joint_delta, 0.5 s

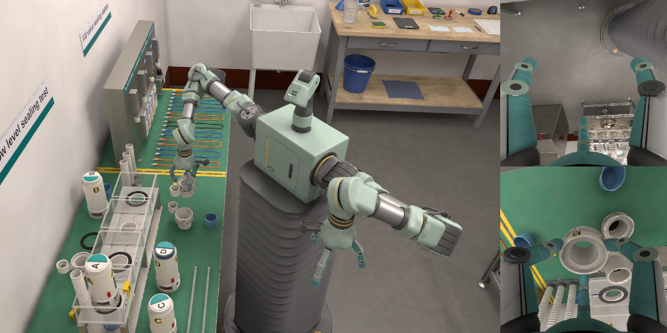R joints 60 100 -95 138 87 -75 53, 209 -435 179, 0 0 -100, 98 20 0, 68, tips 0 -42 144, 36 21 145, -37 22 145. L joints 151 75 -114 118 -121 149 -120, 305 399 526, 0 0 -100, -26 -97 0, 142, tips 0 82 147, 71 -41 147, -71 -41 147. Torso joints 491. Base. Camera 988 811 1447, -53 -57 -63, -76 65 5

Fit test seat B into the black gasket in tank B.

R609321680434802194700485t500527491i467480484m533478484 L501501500501500501500500
